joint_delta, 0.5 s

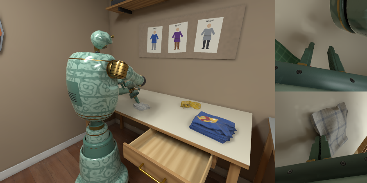R joints 74 -5 -100 61 122 -145 136, 445 -71 826, -8 -64 -76, -10 -76 64, 2. L joints 41 29 -34 119 88 -130 23, 481 159 940, 34 -16 -93, -91 -31 -27, 34. Torso joints 330. Base. Camera -503 -886 1320, 72 63 -29, 65 -76 -1

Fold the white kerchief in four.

R639602439712599561525499 L498499500499498501498500 T501 B500500500
